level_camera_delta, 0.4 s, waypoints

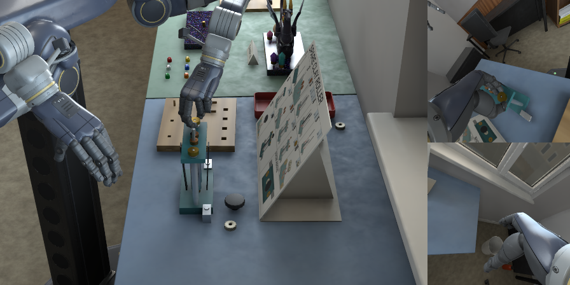R -238 713 992, 0 100 0, 90 0 -44, 96, tips 15 -12 123, 21 106 124, 4 106 125, -13 107 122, -28 104 102. L -69 917 1452, 0 100 0, 56 0 83, 23, tips 17 -28 124, 23 -66 125, 6 -66 125, -10 -42 56, -22 -41 51. Base. Camera 1100, -2 56 83, 100 3 0

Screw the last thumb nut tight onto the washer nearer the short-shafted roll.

R500500500500500500500 L499500500500432501499t500499500i500501499m500500500r500500500l501501501 B500500500
